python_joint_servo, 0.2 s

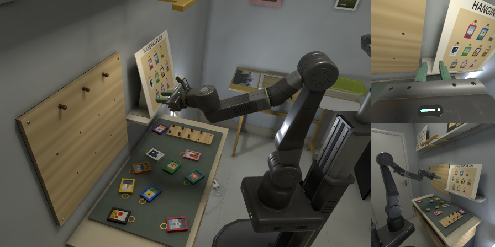R joints 10 9 106 -90 28 82, 563 -195 397, 71 -61 -36, -52 -79 32, 29. Torso joints 419. Base. Camera 574 741 953, -10 -80 -59, -100 8 6
arm.servo_j([0.174, 0.152, 1.844, -1.576, 0.495, 1.438])
arm.gripper.move(0.029)
torso.move(0.419)
base.move(0.000, 0.000, 0.000)

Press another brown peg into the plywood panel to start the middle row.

arm.servo_j([0.183, 0.153, 1.868, -1.374, 0.565, 1.202])
